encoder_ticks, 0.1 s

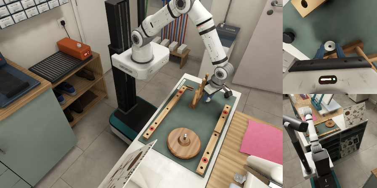R joints 4 41 100 2 48 11, 579 -26 33, -15 4 -99, -27 -96 1, 37. Torso joints 548. Base. Camera 784 -825 820, -47 52 -71, 76 65 -2
2088,2510,3187,2073,2594,2170,37,548,0,0,2048

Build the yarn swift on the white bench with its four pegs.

2117,2486,3155,2074,2650,2185,0,548,0,0,2048
